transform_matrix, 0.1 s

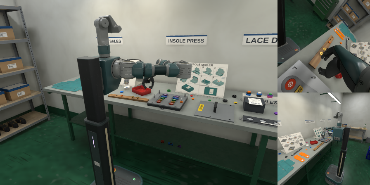R 418 -124 131, -1 0 -100, -25 97 0, 33, tips 14 23 124, 23 71 126, 7 71 125, -10 41 66, -21 39 60. Base. Camera -795 -733 603, 81 47 -35, 49 -87 -4
matrix: -0.968 -0.251 -0.006 0.418 -0.251 0.968 -0.004 -0.124 0.007 -0.003 -1.000 0.131; gripper: 0.033; thumb: 0.014 0.023 0.124; index: 0.023 0.071 0.126; middle: 0.007 0.071 0.125; ring: -0.010 0.041 0.066; little: -0.021 0.039 0.060
base: 0.000 0.000 0.000

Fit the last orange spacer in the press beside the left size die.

matrix: -0.968 -0.250 -0.004 0.410 -0.250 0.968 0.002 -0.057 0.003 0.003 -1.000 0.123; thumb: 0.015 0.023 0.124; index: 0.023 0.071 0.125; ring: -0.010 0.040 0.065
